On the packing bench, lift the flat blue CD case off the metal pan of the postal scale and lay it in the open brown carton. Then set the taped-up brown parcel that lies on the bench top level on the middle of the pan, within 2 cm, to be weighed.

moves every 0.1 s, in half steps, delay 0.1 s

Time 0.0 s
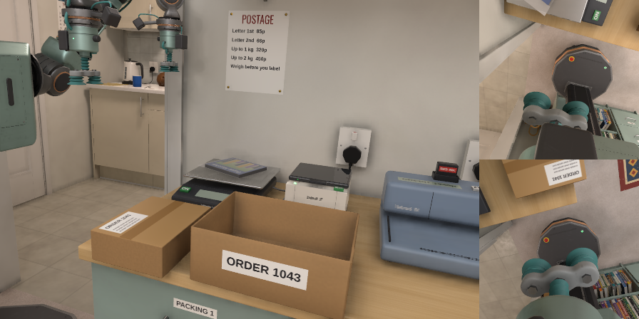C515 R427515432499600500467500406040e362440399 L453509511500600500467500406040e405446561

hold
L502504500
L514516498502498500500
R500500500 L534538498502494498500e516502480
L558566495503490496500e522502469
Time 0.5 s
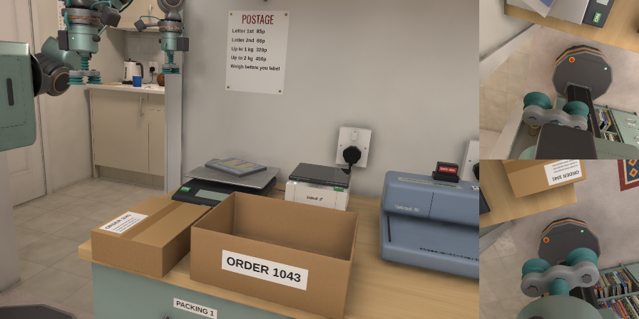C515 R427515432499600500467500406040e362440399 L457513510501600501469501405040e407446559

L574590497503488494500e531508460
L583610504503486490500e541514453
L588624512501482488500e544520448
L585628520498480484500e546524444
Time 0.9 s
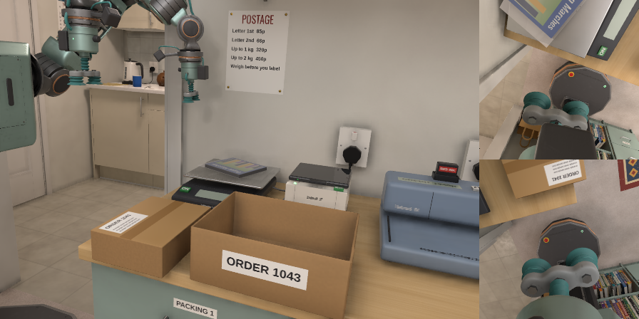C515 R427515432499600500467500406040e362440399 L474534511506600503479505402040e416449549

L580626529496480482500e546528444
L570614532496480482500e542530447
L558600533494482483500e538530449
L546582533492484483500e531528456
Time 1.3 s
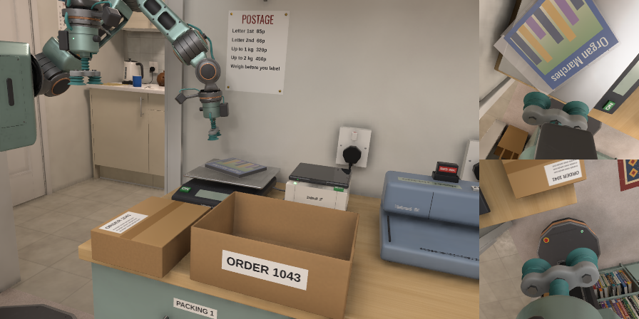C515 R427515432499600500467500406040e362440399 L489559517516599503494504400040e425455536

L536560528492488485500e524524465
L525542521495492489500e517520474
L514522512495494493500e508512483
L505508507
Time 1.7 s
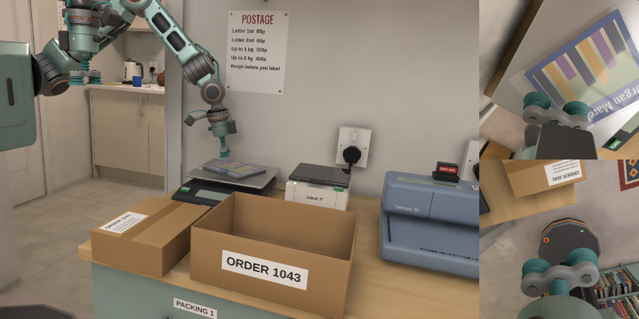C515 R427515432499600500467500406040e362440399 L494569522523597500501500400040e429460530

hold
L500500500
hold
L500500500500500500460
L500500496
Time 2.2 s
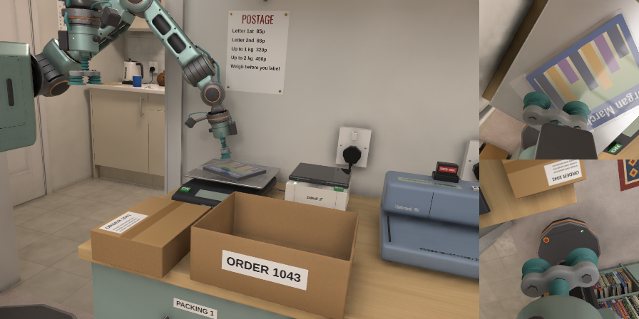C515 R427515432499600500467500406040e362440399 L495569522524597500501500400040e429460530

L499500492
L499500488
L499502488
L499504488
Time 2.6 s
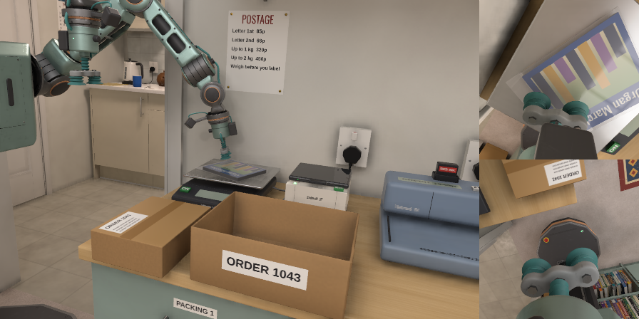C515 R427515432499600500467500406040e362440399 L494569520524597500501500400000e429460529

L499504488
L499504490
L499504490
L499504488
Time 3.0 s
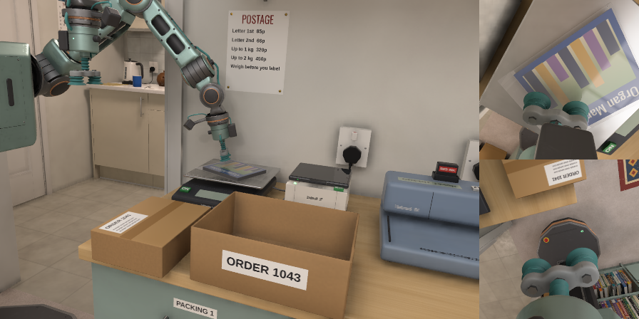C515 R427515432499600500467500406040e362440399 L494570518524597500501500400000e429460528

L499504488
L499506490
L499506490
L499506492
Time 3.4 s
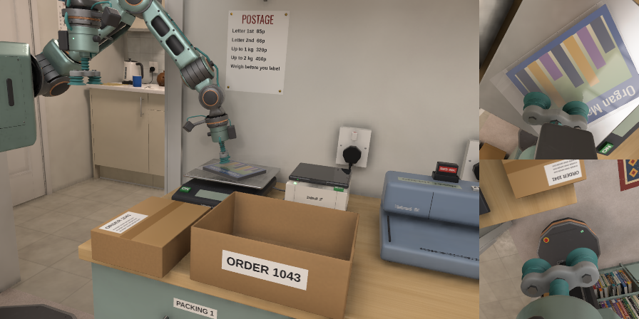C515 R427515432499600500467500406040e362440399 L494571516524597500501500400000e430461526

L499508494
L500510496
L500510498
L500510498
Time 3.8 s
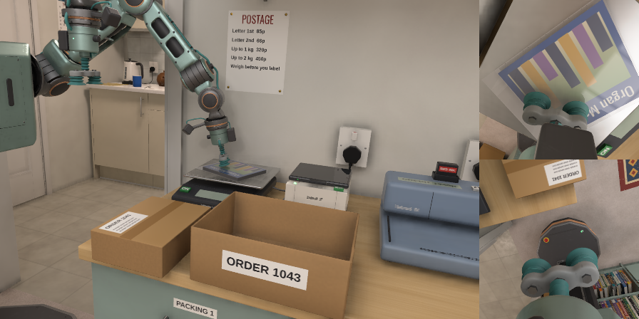C515 R427515432499600500467500406040e362440399 L494573515524597500501500400000e431462526

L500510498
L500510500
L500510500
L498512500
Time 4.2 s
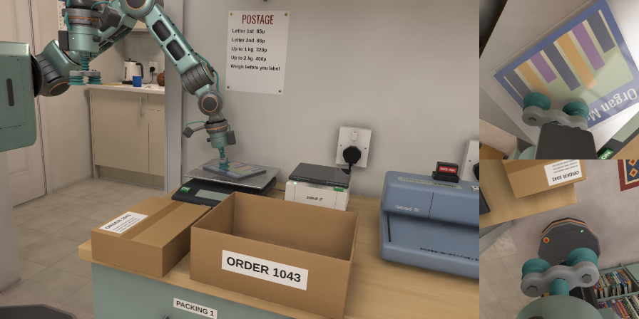C515 R427515432499600500467500406040e362440399 L494575515524597500501500400000e432464525

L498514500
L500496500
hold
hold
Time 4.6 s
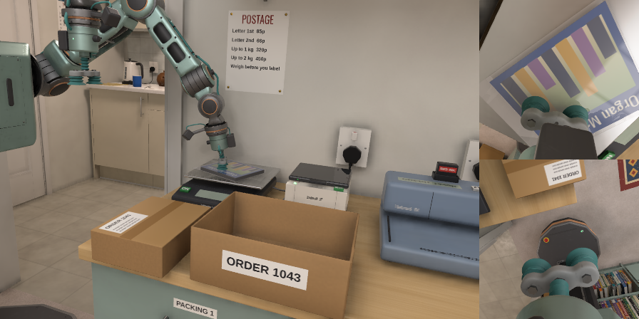C515 R427515432499600500467500406040e362440399 L494575514523597500501500400000e432464525

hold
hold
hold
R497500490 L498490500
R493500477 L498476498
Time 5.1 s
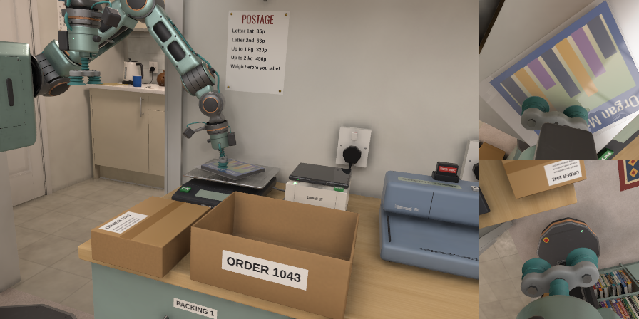C515 R427515431499600500467500406040e362440398 L494574515523597500501500400000e432463525

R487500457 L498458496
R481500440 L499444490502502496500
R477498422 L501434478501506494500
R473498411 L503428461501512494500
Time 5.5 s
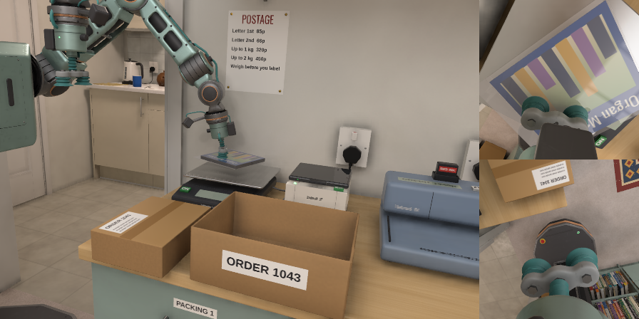C515 R423515420499600500467500406040e356439391 L494564512524597500499500400000e426457525

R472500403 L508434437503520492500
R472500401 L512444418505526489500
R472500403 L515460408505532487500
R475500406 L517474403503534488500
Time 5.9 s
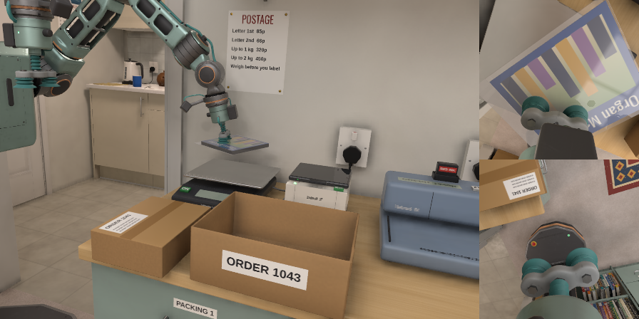C515 R417515399499600501467501406040e347439381 L496552496529596498481504402000e421453516

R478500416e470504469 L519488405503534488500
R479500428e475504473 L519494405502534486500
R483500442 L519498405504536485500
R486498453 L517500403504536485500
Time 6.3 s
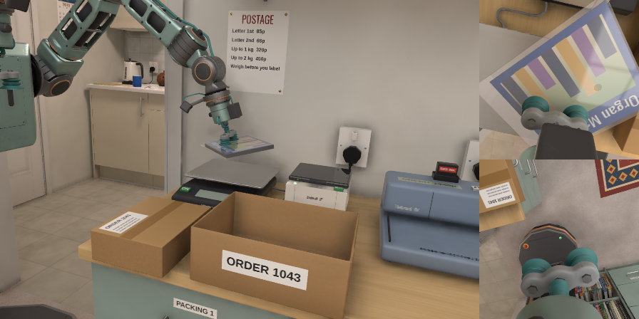C515 R412515383500600501467501406040e341439375 L500550476535593493457510410000e420456504

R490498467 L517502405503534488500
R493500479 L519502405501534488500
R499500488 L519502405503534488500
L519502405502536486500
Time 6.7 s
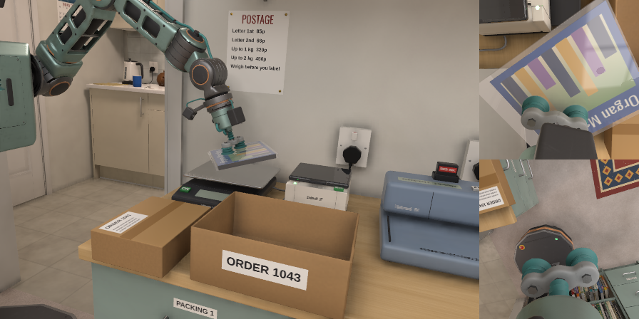C515 R411515378499600501467500406040e339440374 L504550453540591487435518426000e421463493

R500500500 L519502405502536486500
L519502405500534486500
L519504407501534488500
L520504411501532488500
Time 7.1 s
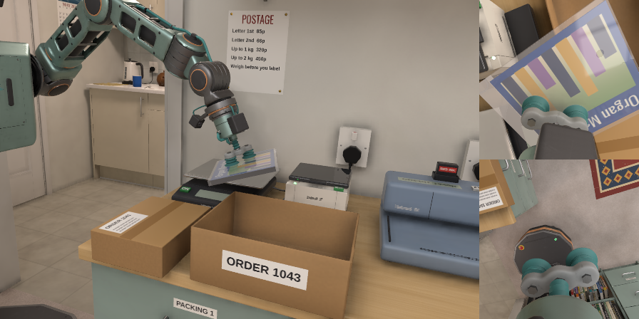C515 R411515378499600500467500406040e339439374 L507551435542588480422524442000e422473484

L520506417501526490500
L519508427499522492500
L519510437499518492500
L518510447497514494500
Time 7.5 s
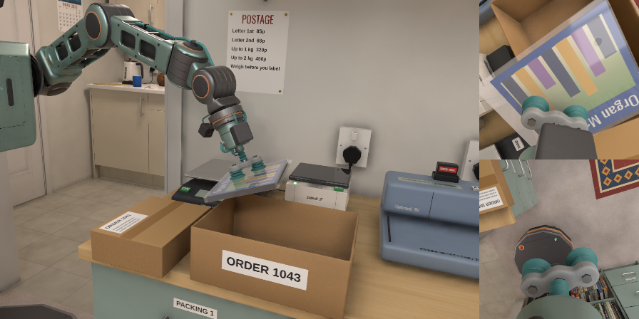C515 R411515378499600500467500406040e339439374 L511553419543587475415530457000e425487477

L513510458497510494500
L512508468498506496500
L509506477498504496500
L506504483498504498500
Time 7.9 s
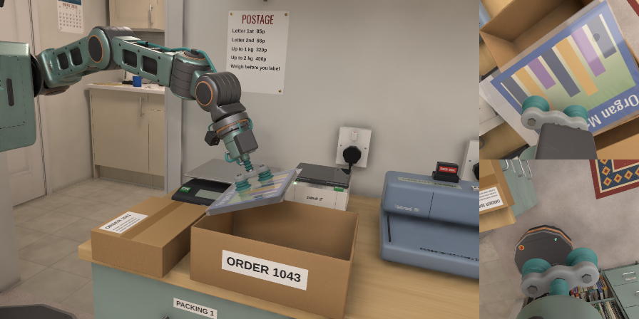C515 R411515378499600500467500406040e339439374 L513555412543586473413531461000e427498475

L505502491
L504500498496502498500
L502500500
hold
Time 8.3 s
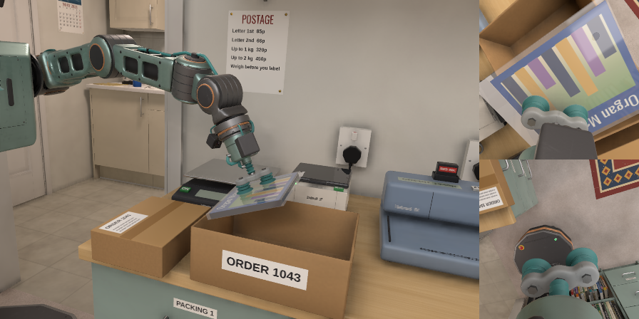C515 R411515378499600500467500406040e339439374 L514555411544586472413532462000e428500475

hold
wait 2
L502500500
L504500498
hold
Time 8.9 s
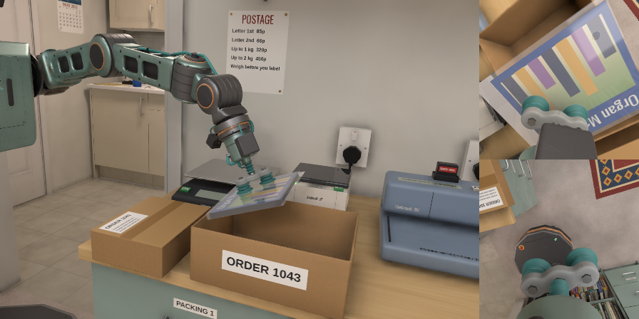C515 R411515378499600500467500406040e339439374 L514555411543586472413531462000e428501475

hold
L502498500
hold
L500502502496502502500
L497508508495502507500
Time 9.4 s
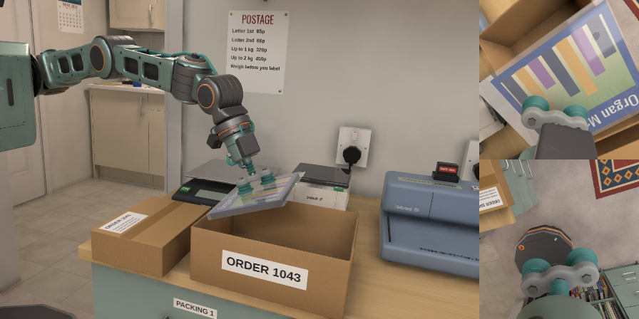C515 R411515378499600500467500406040e339439374 L514555411543586472413531462000e428501475

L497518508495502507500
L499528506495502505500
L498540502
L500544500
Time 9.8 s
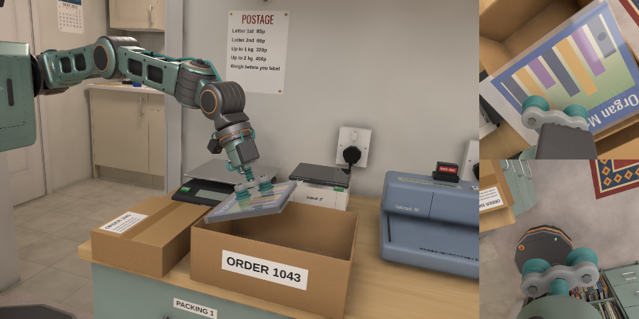C515 R411515378499600500467500406040e339439374 L513561412539587469411526462000e429502476

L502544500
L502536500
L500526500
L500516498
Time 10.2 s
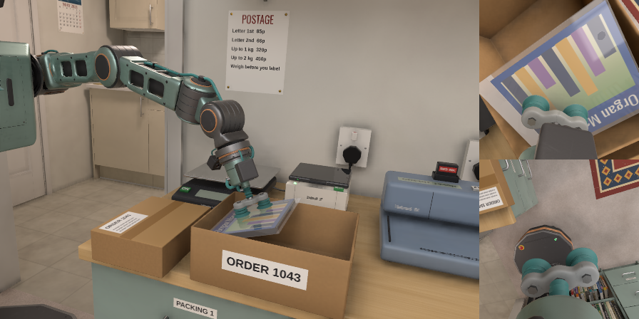C515 R411515378499600500467500406040e339439374 L513569412539587469411526462000e430507476

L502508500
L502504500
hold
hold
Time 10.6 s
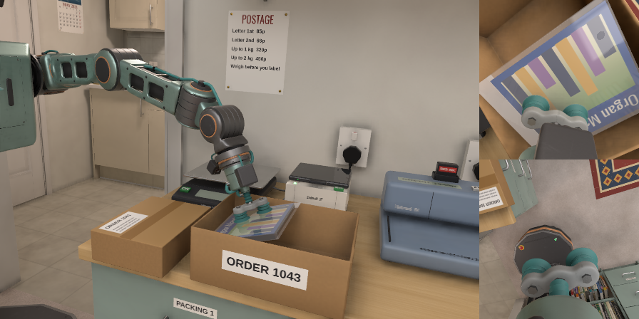C515 R411515378499600500467500406040e339439374 L513570412539587469411526462000e430508476

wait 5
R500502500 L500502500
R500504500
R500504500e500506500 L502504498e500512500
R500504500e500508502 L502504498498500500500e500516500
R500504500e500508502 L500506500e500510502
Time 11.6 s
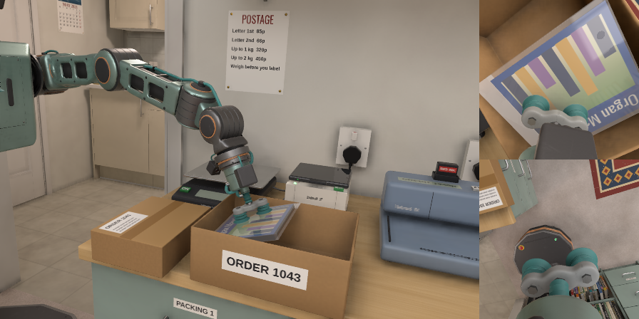C515 R411516378499600500467500406040e339441374 L513571412539587470411527462000e430510476

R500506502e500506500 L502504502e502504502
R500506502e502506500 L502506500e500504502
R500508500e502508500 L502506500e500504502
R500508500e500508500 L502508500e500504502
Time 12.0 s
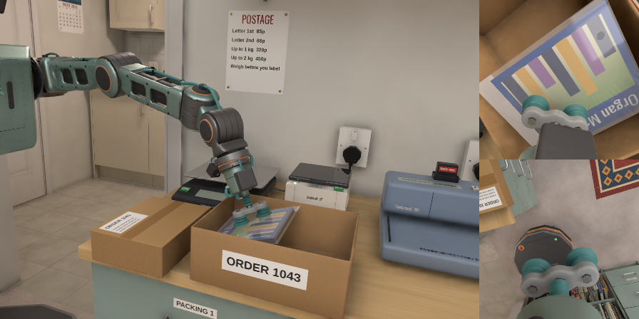C515 R411517378499600500467500406040e339442374 L513572412538587470411526462000e430512476

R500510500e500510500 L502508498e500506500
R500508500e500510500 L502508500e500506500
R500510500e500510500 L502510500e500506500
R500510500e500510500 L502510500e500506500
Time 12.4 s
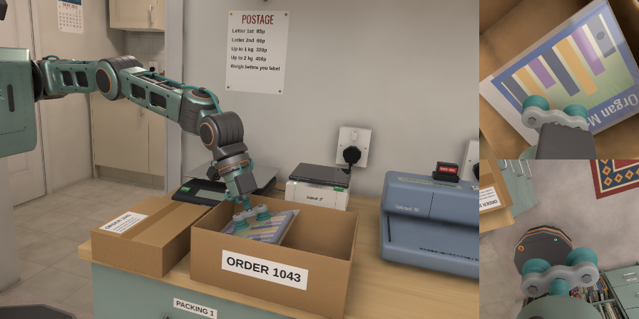C515 R411519378499600500467500406040e339444374 L513574412539587470411526462000e430514476

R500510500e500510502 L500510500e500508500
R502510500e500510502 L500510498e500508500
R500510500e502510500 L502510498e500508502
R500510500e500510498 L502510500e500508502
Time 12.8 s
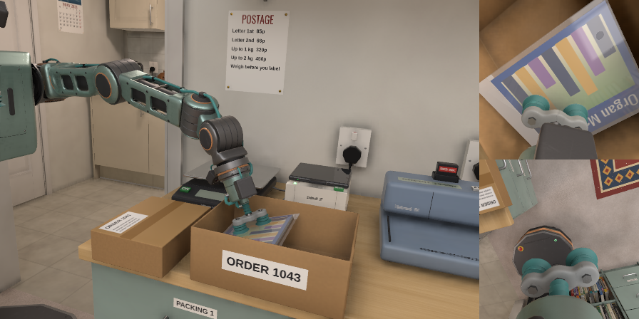C515 R411521378499600500467500406040e339446374 L513576412538587470411526462000e430516476

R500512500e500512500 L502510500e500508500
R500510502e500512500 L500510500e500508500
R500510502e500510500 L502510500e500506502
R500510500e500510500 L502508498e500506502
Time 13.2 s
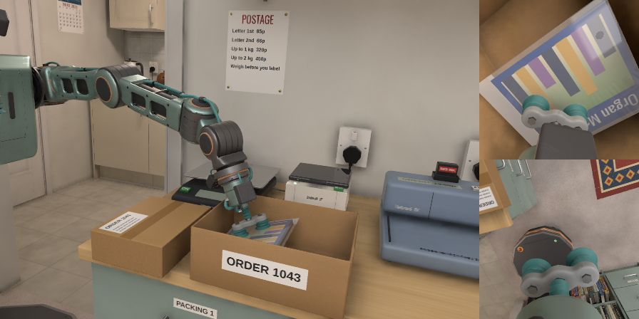C515 R411523378499600500467500406040e339448374 L513579412539587470411526462000e430518476

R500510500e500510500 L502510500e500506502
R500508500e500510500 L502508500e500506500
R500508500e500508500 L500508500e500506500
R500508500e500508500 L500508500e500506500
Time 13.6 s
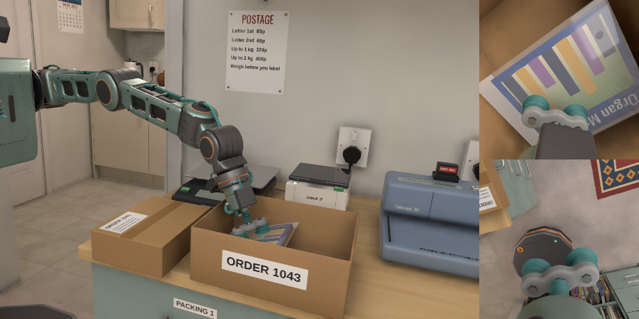C515 R411526378499600500467500406040e339451374 L513581412539587470411526462000e430520476

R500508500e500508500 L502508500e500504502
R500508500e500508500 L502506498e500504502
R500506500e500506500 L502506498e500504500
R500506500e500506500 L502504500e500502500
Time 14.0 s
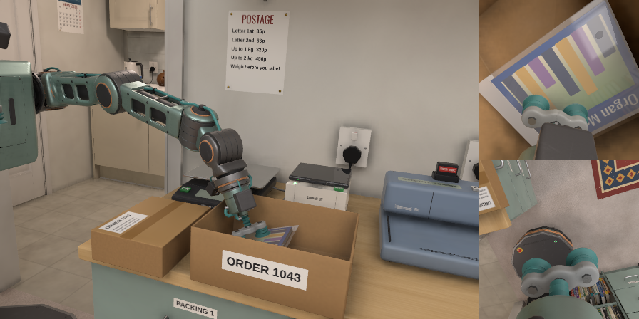C515 R411527378499600500467500406040e339452374 L513582412538587470411526462000e430522476

L500504500e500502500
R500504500 L500504500e500502500
Le500500500
R500504500 L502502500e500498500
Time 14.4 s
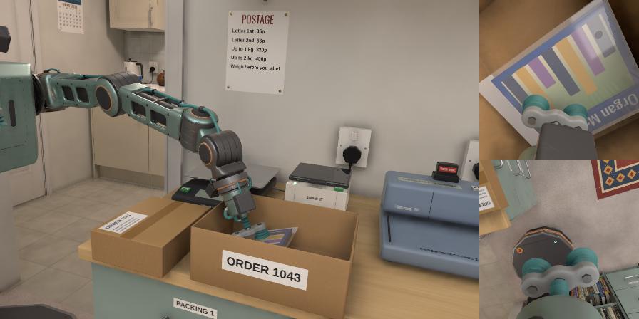C515 R411528378499600500467500406040e339453374 L513583412539587470411526462000e430523476

Le500498500
Le500498500
Le500498500
Le500496500
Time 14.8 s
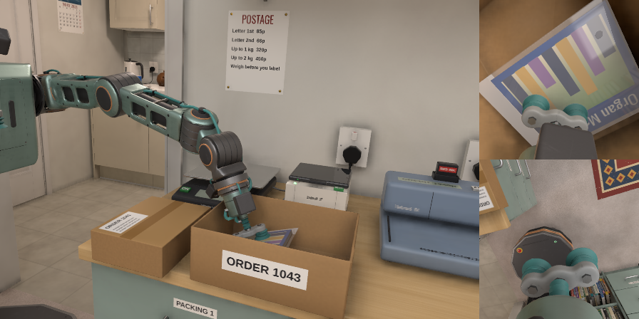C515 R411528378499600500467500406040e339453374 L513583412539587470411526462000e430523476

Le500498500
Le500498500
hold
hold
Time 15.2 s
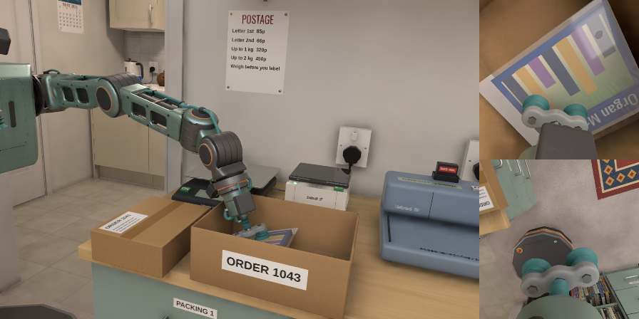C515 R411528378499600500467500406040e339453374 L513583412539587470411526462000e430523476

hold
L502502500
L502504500
L502506500
L500500500
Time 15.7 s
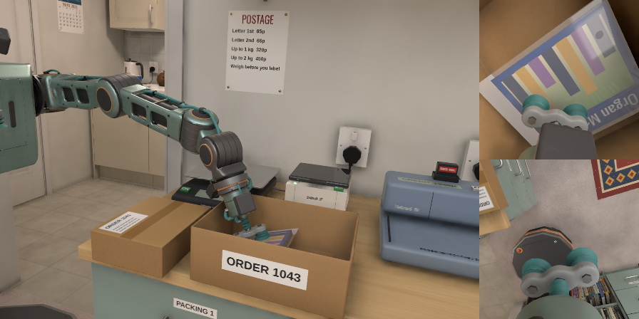C515 R411528378499600500467500406040e339453374 L513584412538587470411526462000e430523476

hold
hold
hold
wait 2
L504500498500500500530
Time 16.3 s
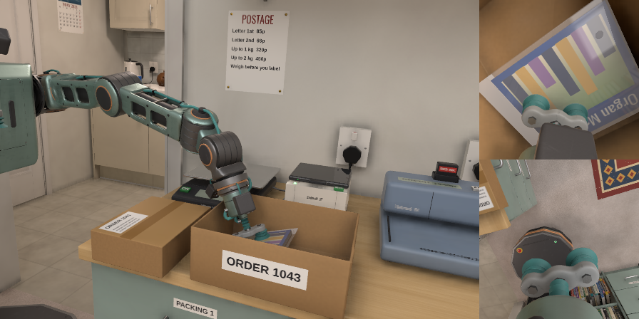C515 R411528378499600500467500406040e339453374 L513584412538587470411526462000e430522476

hold
hold
hold
L500500500
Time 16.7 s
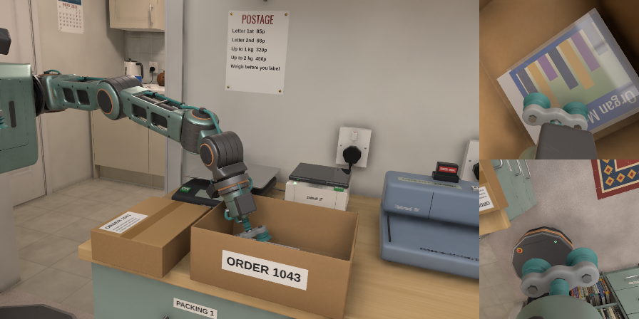C515 R411528378499600500467500406040e339453374 L513584412538587470411526462040e430524476

hold
hold
Le498490500
hold
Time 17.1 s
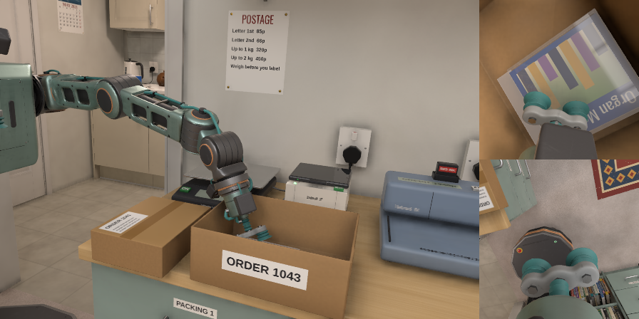C515 R411529378499600500467500406040e339453374 L513584412538587469411526462040e430523476

hold
hold
L500498498e500500500
L498496498e502500502
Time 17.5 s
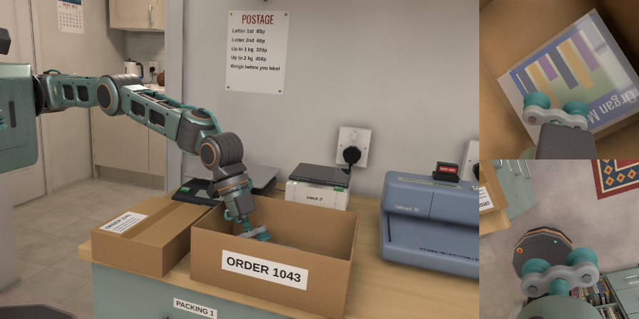C515 R411528378499600500467500406040e339453374 L513584412538587470411526462040e430523476

L498490500e500506500
L496480502
L496464502
L494450503
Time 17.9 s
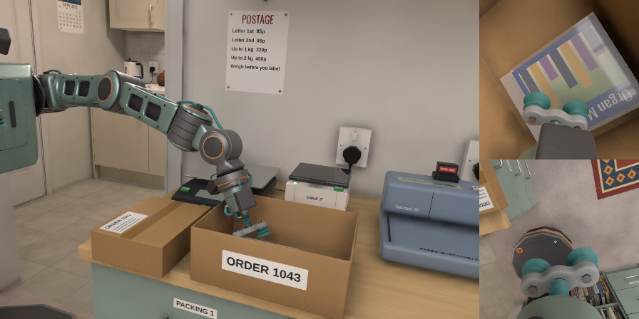C515 R411528378499600500467500406040e339453374 L513579412539587469411526462040e430520477

L492434503
L492422503
L488420503
L483424506502496504500
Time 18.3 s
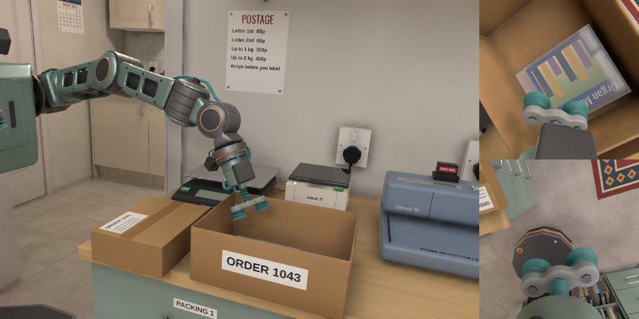C515 R411529378499600500467500406040e339453374 L511564413539587470411526462040e429508478

L471440508503488508500
L461458507503480512500
L453476508504474514500
L447488508504472518500
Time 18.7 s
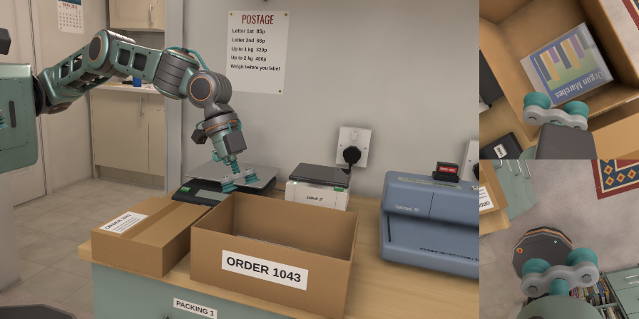C515 R411528378499600500467500406040e339453374 L502554415535591477416520449040e424497478

L443498509504470520500
L441502509504470520500
L441504509506470519500
L441504509506470519500
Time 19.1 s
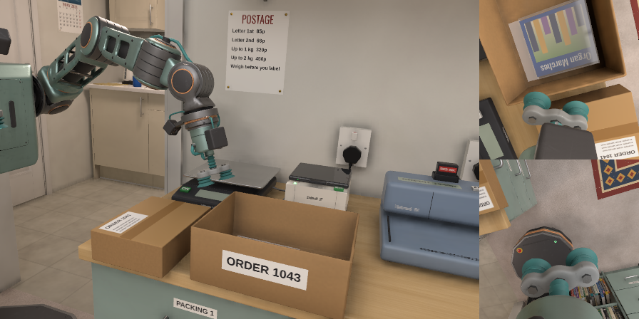C515 R411528378499600500467500406040e339453374 L491554416527595486426511434040e420491478

L443506509506468519500
L443508509504468520500
L443510509504470520500
L443512509504470518500e498498498
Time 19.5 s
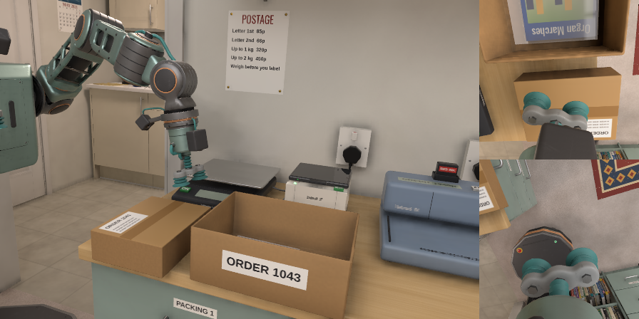C515 R411529378499600500467500406040e339453374 L479556418517598494442505419040e418488477

L443518509504470518500e502502500
L445524509504470520500
L451534510504474518500
L459542507504478514500
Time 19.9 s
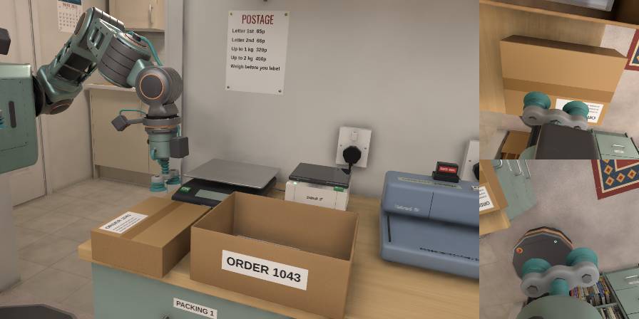C515 R411528378499600500467500406040e339453374 L466562420504600499462500408040e419489478

L472544505503486510500
L486544502503492506500
L494536501
L498524500
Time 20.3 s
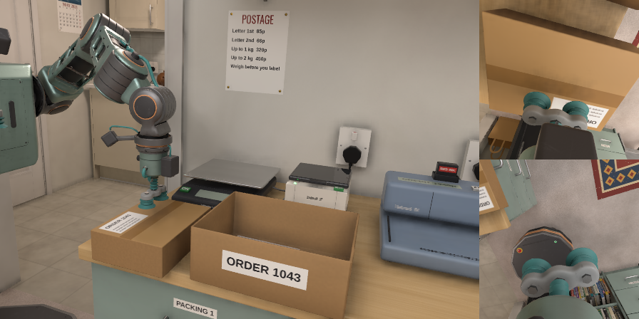C515 R411529378499600500467500406040e339453374 L463570420500600501467501406040e422493478

L500510502
hold
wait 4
L498498500
hold
